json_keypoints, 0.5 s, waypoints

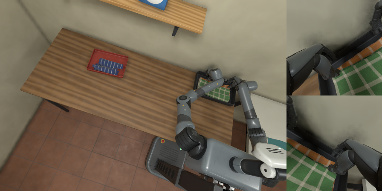R 752 -134 74, -6 8 -99, 100 7 -6, 30, tips 17 23 124, 26 70 125, 6 70 124, -13 41 66. L 737 63 75, -6 -10 -99, -100 -6 6, 30, tips 17 -23 124, 26 -70 124, 6 -70 124, -13 -40 67. Base. Camera -64 500 1146, 35 3 -94, 37 -92 11
{"right": {"points": [758.8, -144.2, 193.3, 726.4, -135.8, 75.4, 776.6, -132.5, 72.6], "thumb": [16.9, 23.3, 123.9], "index": [25.6, 70.2, 125.0], "middle": [5.6, 70.1, 124.3], "ring": [-13.1, 40.6, 66.2]}, "left": {"points": [743.7, 75.0, 194.2, 711.6, 61.1, 76.7, 761.8, 64.3, 73.4], "thumb": [16.7, -23.2, 123.5], "index": [25.6, -70.2, 124.4], "middle": [5.6, -70.0, 124.4], "ring": [-13.1, -40.0, 66.8]}, "base": [0.0, 0.0, 0.000]}

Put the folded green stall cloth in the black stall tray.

{"right": {"points": [721.0, -147.8, 243.7, 707.1, -138.7, 122.2, 757.1, -135.3, 127.2], "thumb": [17.0, 22.3, 123.9], "index": [25.4, 70.8, 124.6], "middle": [5.6, 71.2, 124.8], "ring": [-13.3, 40.6, 66.1]}, "left": {"points": [705.2, 73.9, 245.0, 691.8, 60.9, 123.8, 741.9, 64.0, 128.4], "thumb": [16.7, -21.7, 123.5], "index": [25.5, -71.7, 124.4], "middle": [5.6, -71.6, 124.4], "ring": [-13.2, -40.3, 66.8]}, "base": [0.0, 0.0, -0.001]}
